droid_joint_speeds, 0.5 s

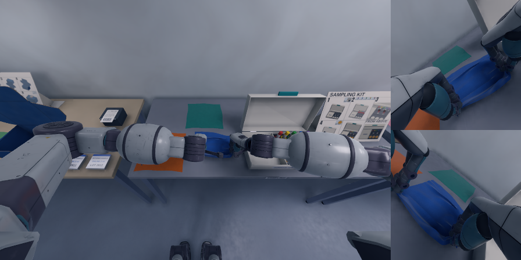R joints 72 66 -95 128 22 -57 73, 521 -215 27, 1 0 -100, 98 19 1, 0, tips 20 48 154, 32 61 155, 6 60 154. L joints 74 34 -95 127 22 -88 92, 494 -27 56, 0 0 -100, -100 8 0, 0, tips 19 -50 153, 30 -58 153, 5 -60 154. Torso joints 547. Base. Head 0 50. Camera 134 0 672, 64 0 -77, 0 -100 0

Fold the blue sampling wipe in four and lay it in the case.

[0.05, 0.04, 0.04, 0.06, 0.09, -0.04, -0.05, 1.00, 0.000, 0.000, 0.000, 0.000, 0.000, 0.000, 0.000, 0.000, 0.000, 0.00, 0.00, 0.00, 0.00, 0.00, 0.00, 0.00, 1.00, 0.000, 0.000, 0.000, 0.000, 0.000, 0.000, 0.000, 0.000, 0.000, 0.000, 0.000, 0.000, 0.000, 0.00, 0.00]
